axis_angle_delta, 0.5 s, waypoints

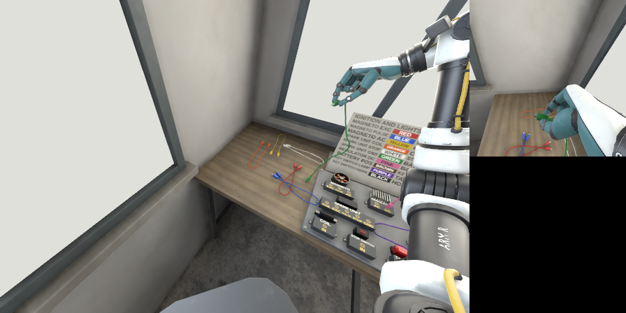R 480 -440 409, 3 44 -90, 97 20 13, 0, tips 15 36 124, 16 58 125, 7 45 63, -11 43 56, -22 42 51. Base. Camera 113 -12 594, 71 -20 -68, -25 -97 2

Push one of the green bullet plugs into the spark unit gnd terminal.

position: -2.0 -0.8 -7.9; rotation: -0.59 -0.11 0.80 29.5; gripper: 0.0; thumb: 0.2 1.7 -0.6; index: 0.3 -1.8 -0.7; middle: 0.0 0.0 0.0; ring: 0.0 0.0 0.0; little: 0.0 0.0 0.0
base: 0.0 0.0 0.0
